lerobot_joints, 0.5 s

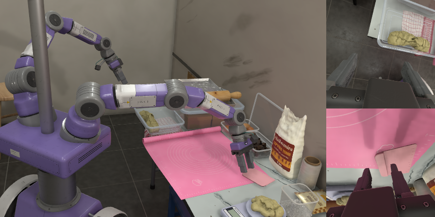R joints 52 63 1 42 -48 52 -98, 363 -739 46, -16 -44 -88, 94 -34 -1, 42. L joints 4 45 17 86 -15 37 -25, 580 47 199, 23 -40 -89, -65 -74 16, 94. Torso joints 8. Camera -922 -944 892, 81 39 -43, 46 -88 6
{"right_j1.pos": 52.3, "right_j2.pos": 62.7, "right_j3.pos": 1.1, "right_j4.pos": 42.3, "right_j5.pos": -47.7, "right_j6.pos": 51.9, "right_j7.pos": -97.6, "right_grip.pos": 45, "left_j1.pos": 4.4, "left_j2.pos": 45.1, "left_j3.pos": 16.6, "left_j4.pos": 85.6, "left_j5.pos": -14.9, "left_j6.pos": 37.4, "left_j7.pos": -24.8, "left_grip.pos": 100, "t1.pos": 7.9}

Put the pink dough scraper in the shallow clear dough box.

{"right_j1.pos": 53.3, "right_j2.pos": 66.6, "right_j3.pos": 1.6, "right_j4.pos": 36.9, "right_j5.pos": -47.2, "right_j6.pos": 52.0, "right_j7.pos": -99.4, "right_grip.pos": 45, "left_j1.pos": 4.4, "left_j2.pos": 45.2, "left_j3.pos": 16.6, "left_j4.pos": 85.6, "left_j5.pos": -14.9, "left_j6.pos": 37.4, "left_j7.pos": -24.8, "left_grip.pos": 100, "t1.pos": 8.0}
